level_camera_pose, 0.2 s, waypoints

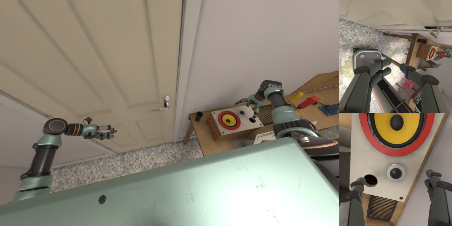R 547 689 435, 0 100 0, -52 0 85, 126, tips 0 -75 145, 12 73 147, -12 73 147. L -326 612 232, 64 75 19, 69 -66 30, 17, tips 0 17 145, 12 -16 147, -12 -17 147. Base. Camera 1670, 0 86 51, 100 0 0
R637672359500600500448500585126t500500500i500500500m500500500 L419653308564575519569434530017t500500500i500500500m500500500 B500500500

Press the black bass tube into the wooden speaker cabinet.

R631669361500600506466494594108t500513500i500488500m500488500 L419653308564574519569434530016
